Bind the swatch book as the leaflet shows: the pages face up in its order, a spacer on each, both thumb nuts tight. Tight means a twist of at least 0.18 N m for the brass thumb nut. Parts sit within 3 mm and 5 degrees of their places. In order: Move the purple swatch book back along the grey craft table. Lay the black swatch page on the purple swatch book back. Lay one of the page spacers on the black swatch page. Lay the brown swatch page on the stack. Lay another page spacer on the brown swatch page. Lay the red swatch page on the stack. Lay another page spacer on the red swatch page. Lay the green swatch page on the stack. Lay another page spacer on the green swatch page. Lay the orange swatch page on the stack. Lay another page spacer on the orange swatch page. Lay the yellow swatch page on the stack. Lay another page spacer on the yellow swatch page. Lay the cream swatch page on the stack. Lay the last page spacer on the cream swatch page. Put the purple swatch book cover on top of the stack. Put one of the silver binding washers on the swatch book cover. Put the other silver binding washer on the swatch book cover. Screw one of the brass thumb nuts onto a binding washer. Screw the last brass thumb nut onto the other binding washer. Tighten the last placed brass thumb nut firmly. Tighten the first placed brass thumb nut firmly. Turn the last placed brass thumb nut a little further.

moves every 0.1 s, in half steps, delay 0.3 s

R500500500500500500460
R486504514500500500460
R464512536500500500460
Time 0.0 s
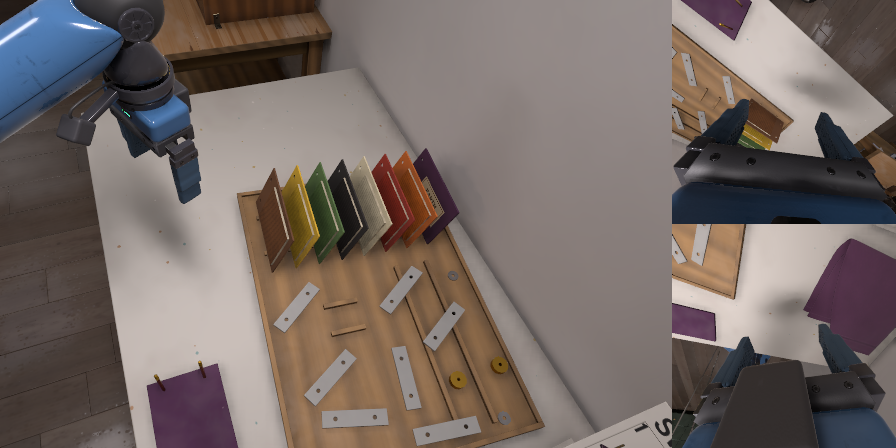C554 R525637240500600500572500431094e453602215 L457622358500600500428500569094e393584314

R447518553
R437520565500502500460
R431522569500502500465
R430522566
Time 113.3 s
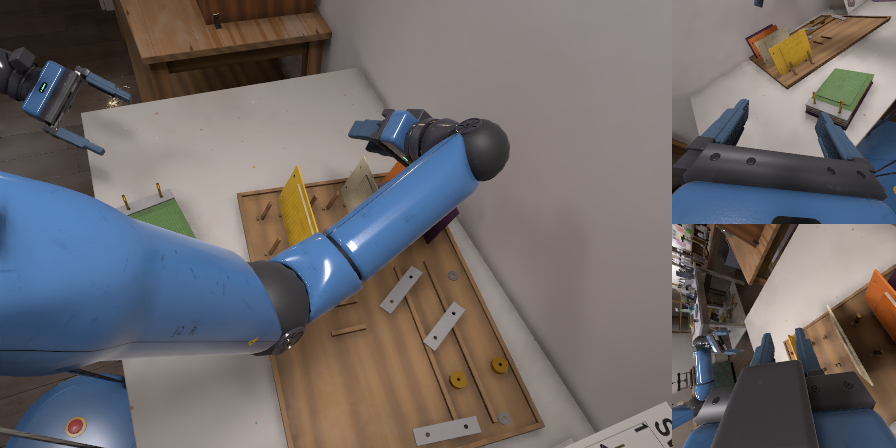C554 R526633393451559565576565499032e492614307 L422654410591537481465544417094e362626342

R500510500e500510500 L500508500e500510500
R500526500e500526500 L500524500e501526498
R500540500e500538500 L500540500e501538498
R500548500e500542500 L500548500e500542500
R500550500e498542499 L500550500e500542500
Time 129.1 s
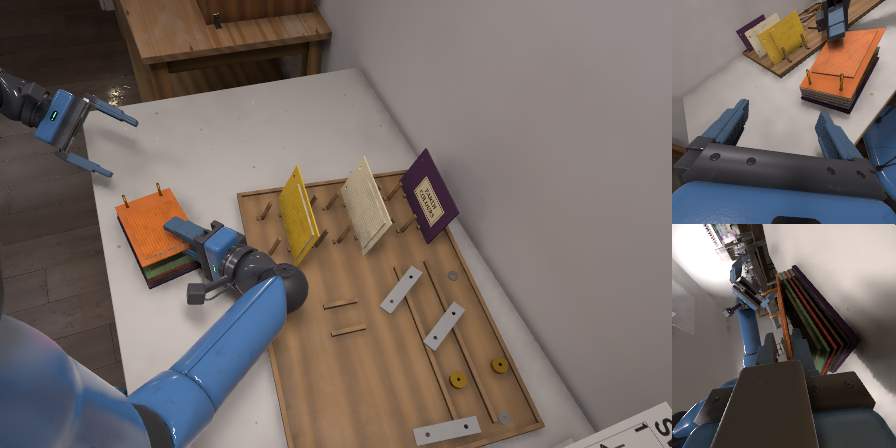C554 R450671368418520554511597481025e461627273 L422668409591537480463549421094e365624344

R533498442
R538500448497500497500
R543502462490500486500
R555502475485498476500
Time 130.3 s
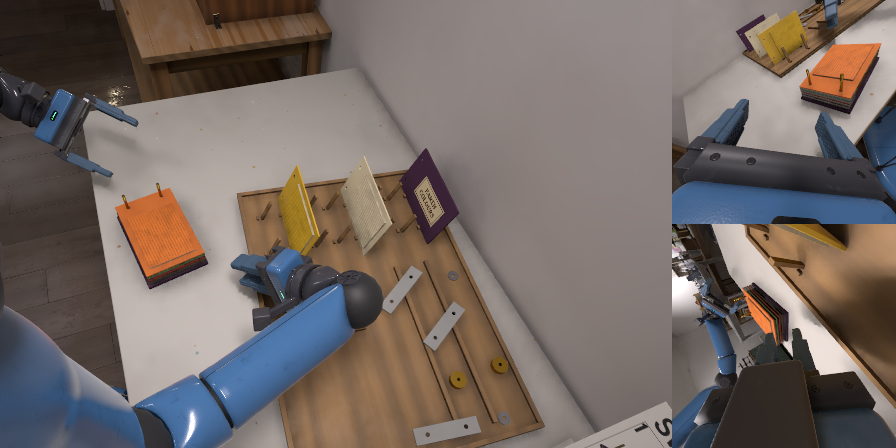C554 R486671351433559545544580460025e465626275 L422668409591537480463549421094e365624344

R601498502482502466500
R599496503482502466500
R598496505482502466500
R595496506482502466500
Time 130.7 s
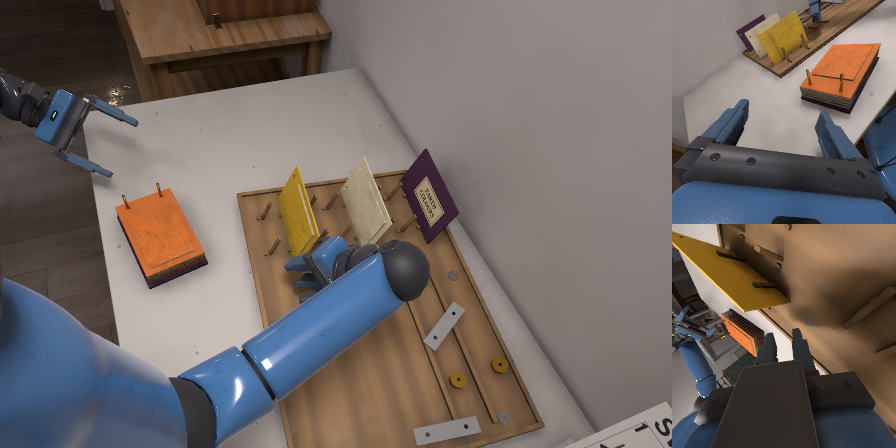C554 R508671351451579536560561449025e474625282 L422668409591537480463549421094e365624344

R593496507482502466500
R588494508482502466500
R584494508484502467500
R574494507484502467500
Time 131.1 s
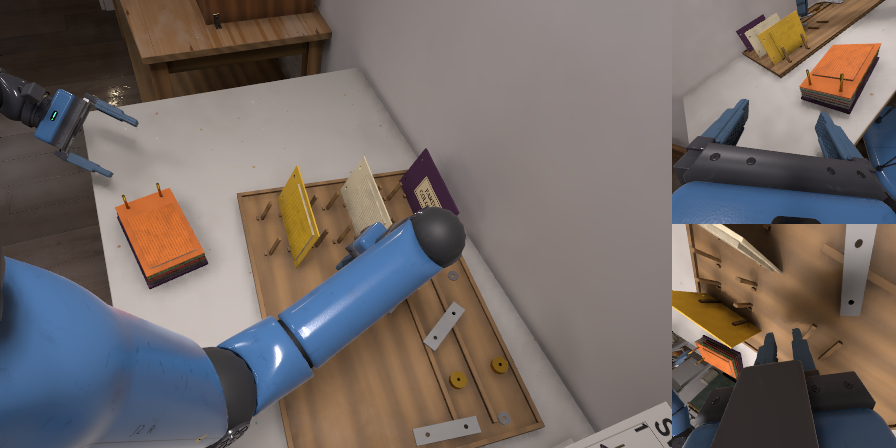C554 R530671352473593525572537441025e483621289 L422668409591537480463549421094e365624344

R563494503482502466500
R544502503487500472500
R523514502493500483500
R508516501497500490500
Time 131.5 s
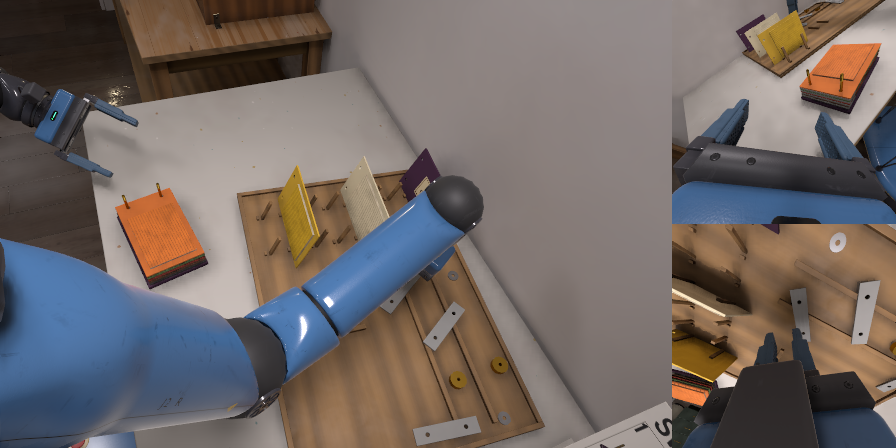C554 R547669353497599513577510437025e488618295 L422668409591537480463549421094e365624344

hold
R500502500
hold
hold
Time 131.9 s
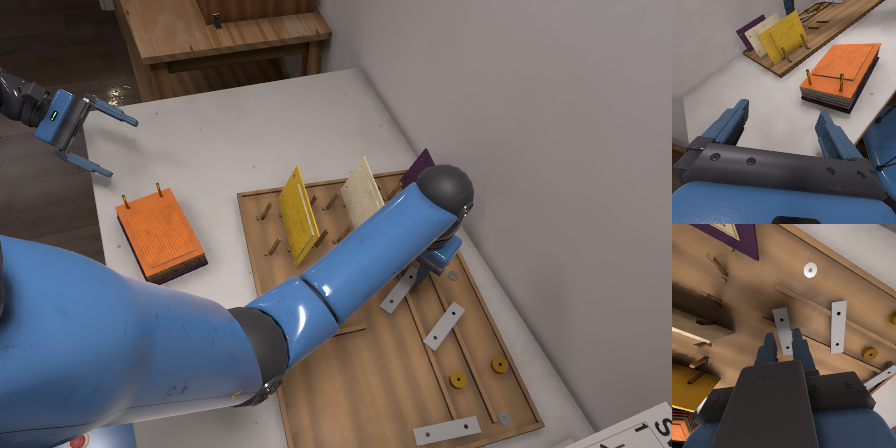C554 R552672353509599507577498437025e487618296 L422668409591537480463549421094e365624344

hold
R494508494497502497511
R488520485494502492500
R488524485494502492500
R491524490496502494500
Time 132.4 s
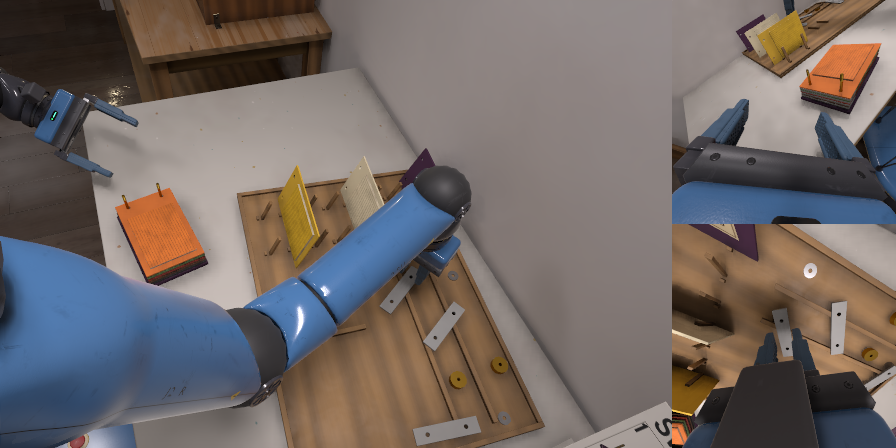C554 R552672353509599507577497437025e486619295 L422668409591537480463549421094e365624344

R493524495
R496526499
R500524500
R501520498
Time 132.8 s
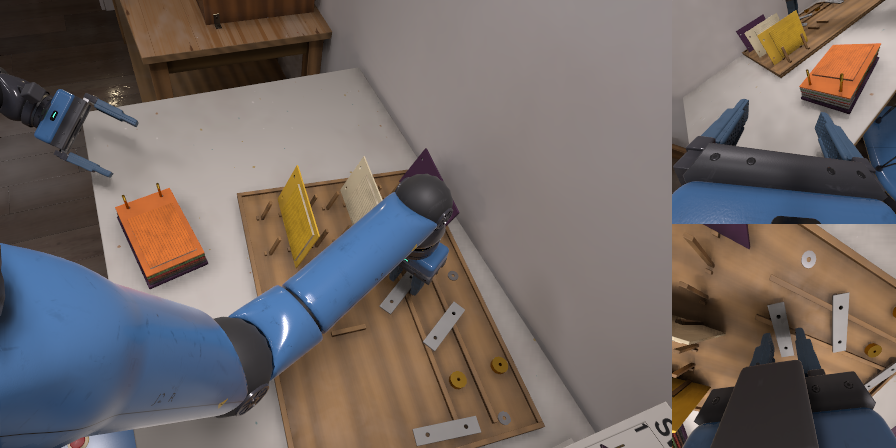C554 R549678350514599503576491436036e483620293 L422668409591537480463549421094e365624344

R501512498
hold
hold
hold
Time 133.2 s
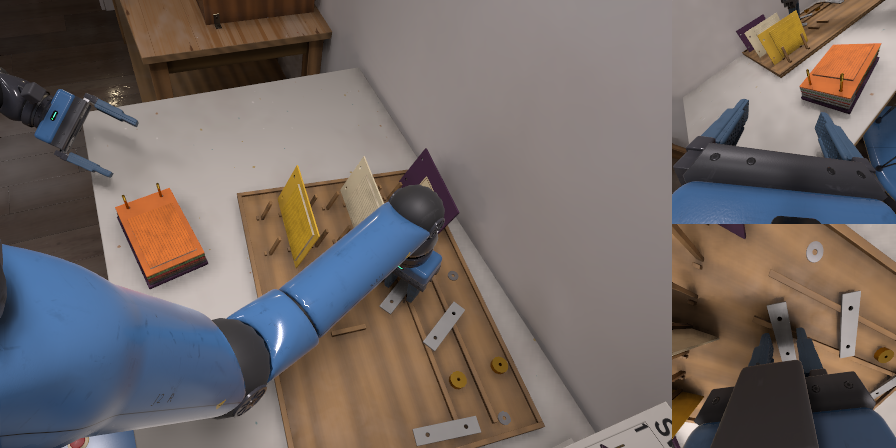C554 R549683350514599503576491436036e483620293 L422668409591537480463549421094e365624344

R500498500500500500464
hold
hold
hold
hold
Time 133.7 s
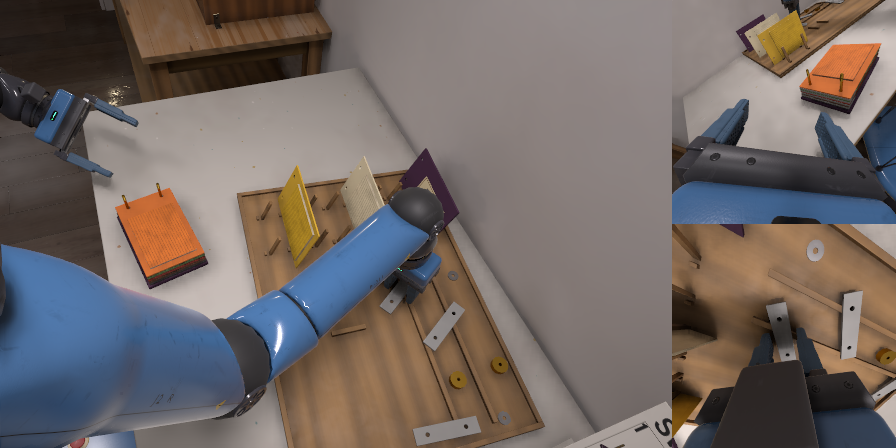C554 R549683350514599503576491436029e483620293 L422668409591537480463549421094e365624344

hold
R497482501
R493452502
R475432506500502500500
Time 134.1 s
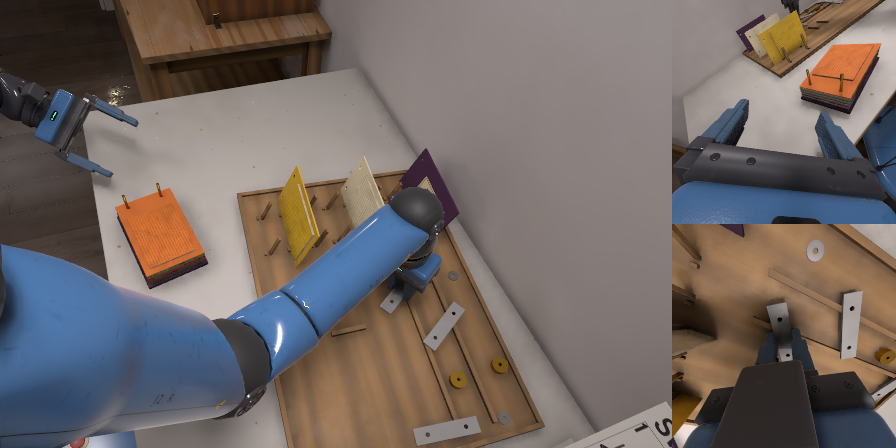C554 R549683350515599503576491436023e483620293 L422668409591537480463549421094e365624344

R447426511501504503500
R426430518501504504500
R412440522501504504500
R407450524501504504500
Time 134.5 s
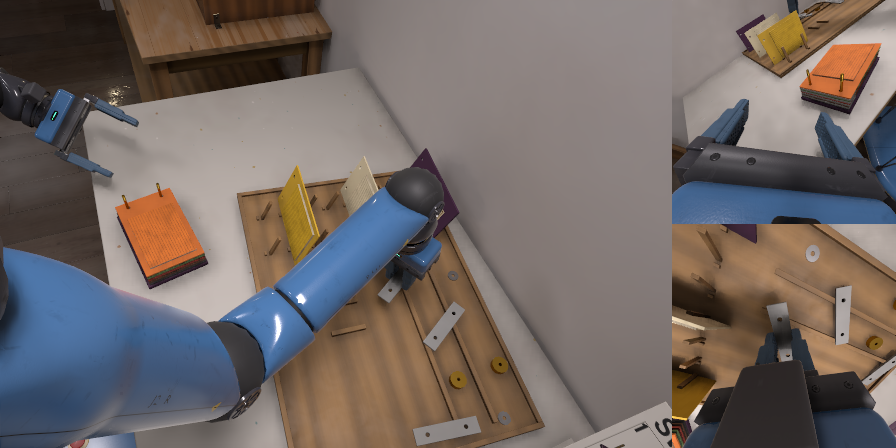C554 R543669352514599504575492435023e480621292 L422668409591537480463549421094e365624344

R402458525501504504500
R401466529501506504500
R398476530503506503500
R397488534503504503500
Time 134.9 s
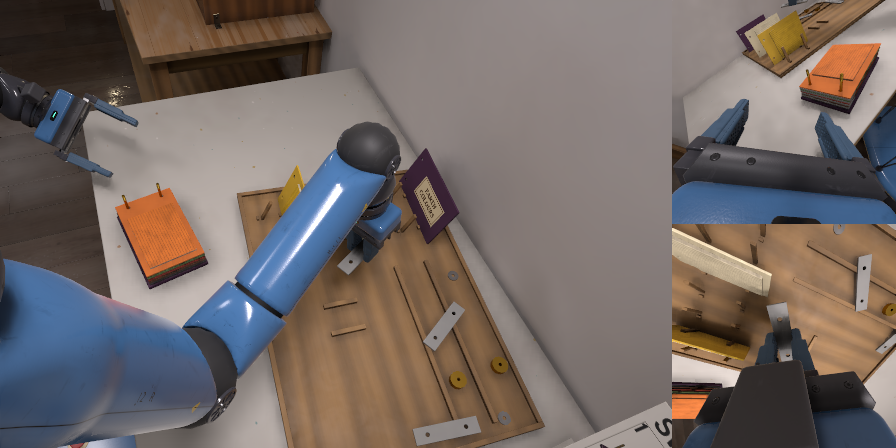C554 R526659356513599504574493433023e475623292 L422668409591537480463549421094e365624344

R394498535503506503500
R394506535502506505500
R394510535501506504500
R394512535500508506500
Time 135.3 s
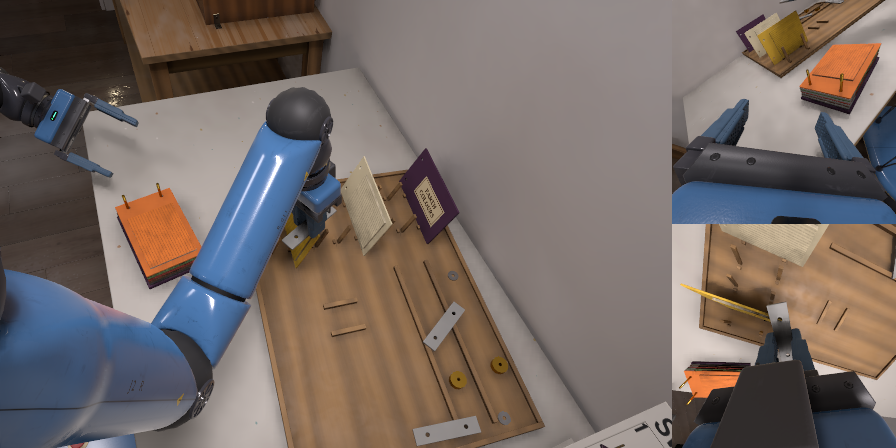C554 R501654364511599505570496429023e467624291 L422668409591537480463549421094e365624344

R395512533500508506500
R394512530497508508500
R395512529497510508500
R395512529500510506500
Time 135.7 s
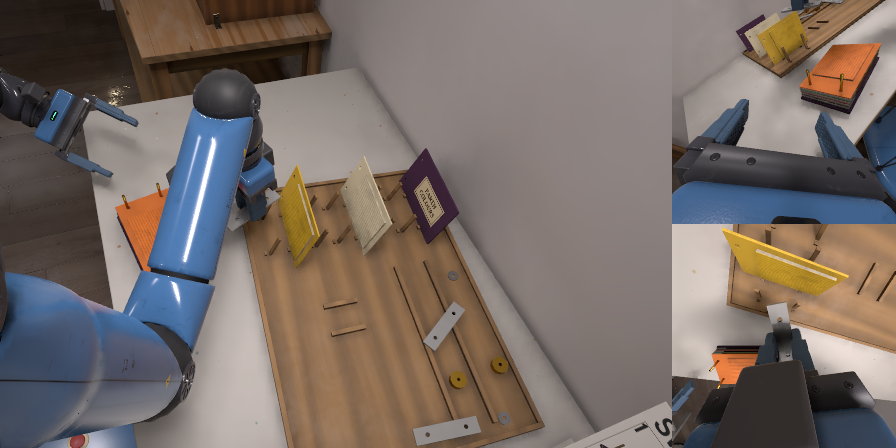C554 R478657372509600505566498425023e462624294 L422668409591537480463549421094e365624344

R393512528498512506500
R393512526497514508500
R396514525497514509500
R419520520497512508500
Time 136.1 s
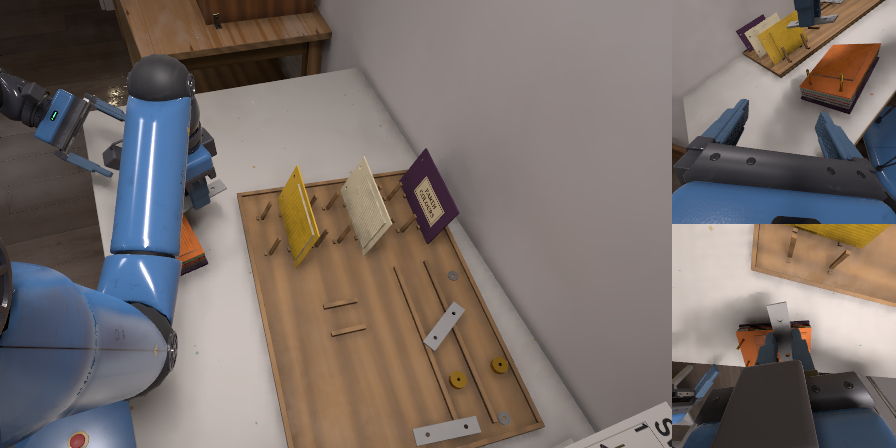C554 R457659377505600503561499421023e458623298 L422668409591537480463549421094e365624344

R453526513498510506500
R482522504
R494510500
hold
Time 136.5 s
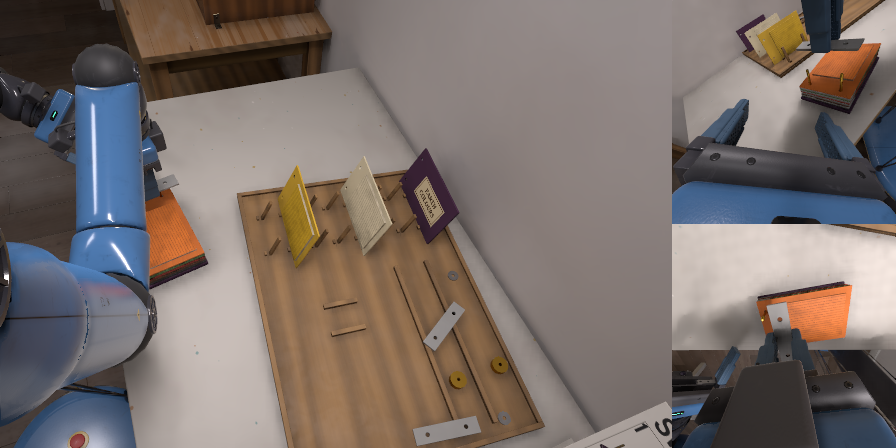C554 R437664382501600499552499415023e452620305 L422668409591537480463549421094e365624344

hold
hold
hold
hold
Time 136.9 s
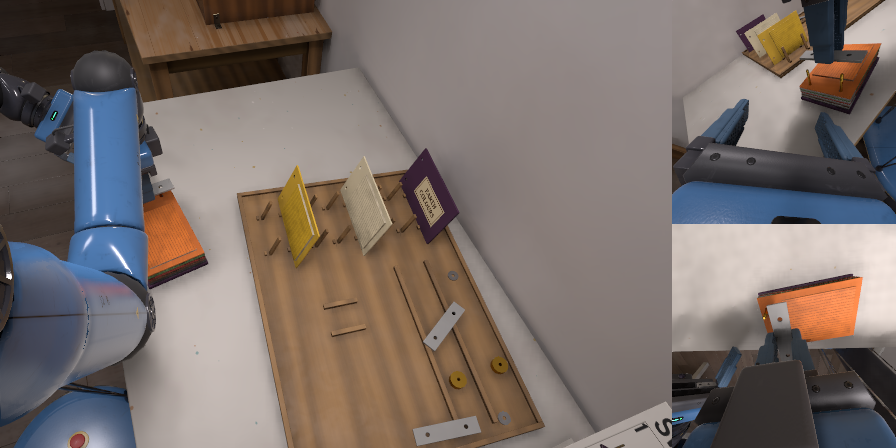C554 R436665382500600500552500414023e452620305 L422668409591537480463549421094e365624344

hold
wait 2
R493502513
R488506523
R488508521498500499500
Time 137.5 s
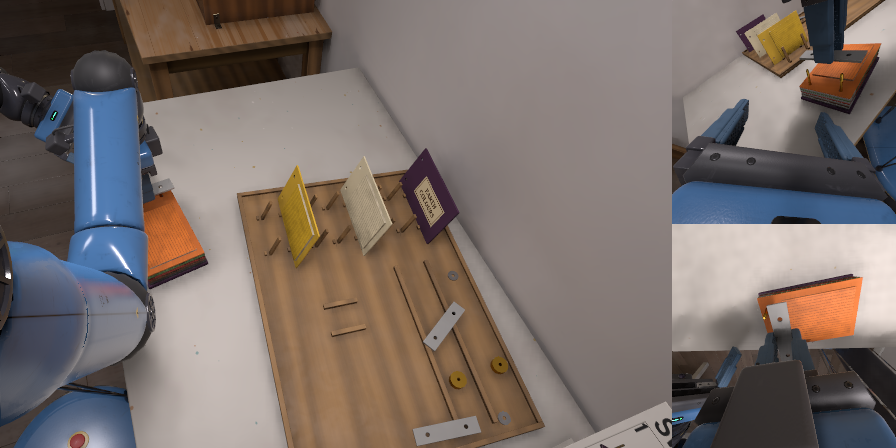C554 R436665382500600499552500414023e452620305 L422668409591537480463549421094e365624344

R490510516
R495510509
R497508501
R501508498
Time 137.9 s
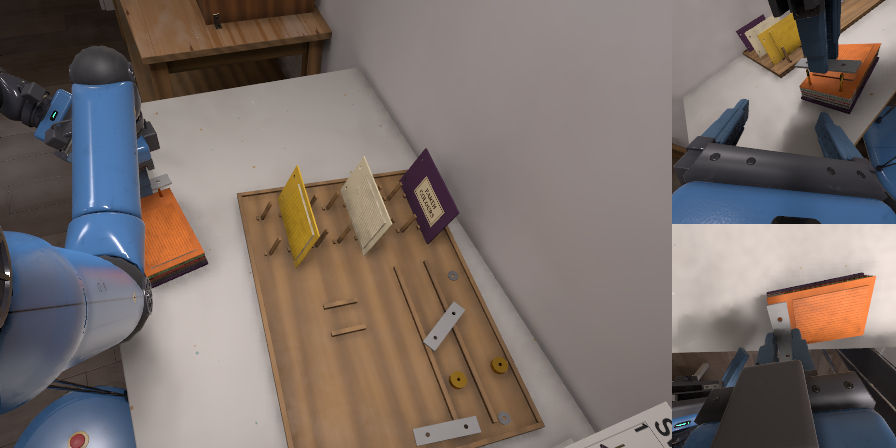C554 R434667387500600498552499414023e450617310 L422668409591537480463549421094e365624344

R501510498
R500508500
R500506500
hold
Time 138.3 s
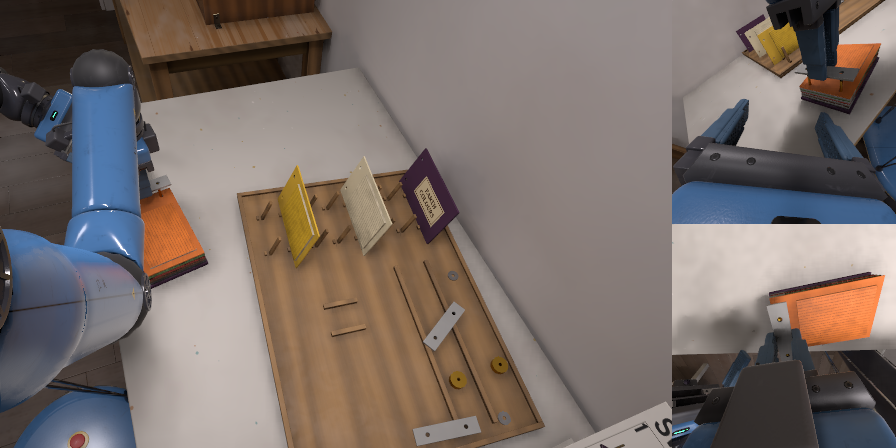C554 R433669387500600499552499414023e450617310 L422668409591537480463549421094e365624344

hold
hold
R500512500
R500524500
R500526500
